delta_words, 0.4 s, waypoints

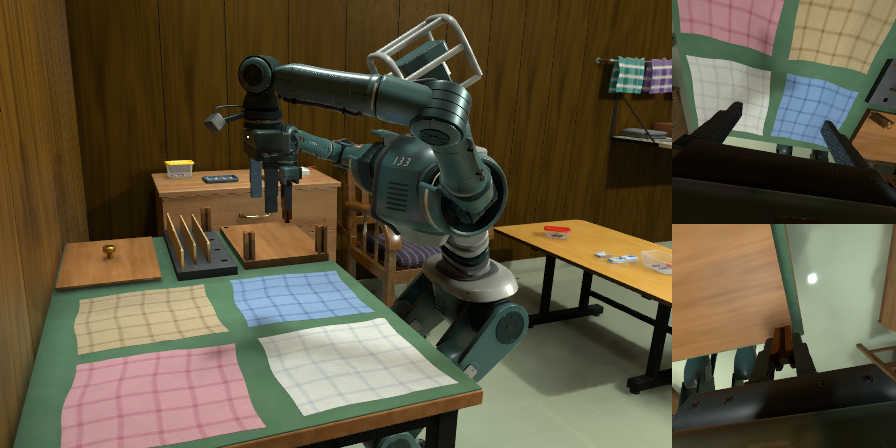R -142 382 1615, 1 100 0, -36 0 93, 23. L -124 212 948, 0 100 0, -34 0 94, 110. Base. Camera 458, 0 26 97, 100 -2 0

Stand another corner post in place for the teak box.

R right 1 down 4 away 1 tipaway 0 close 23 L right 0 B500500500
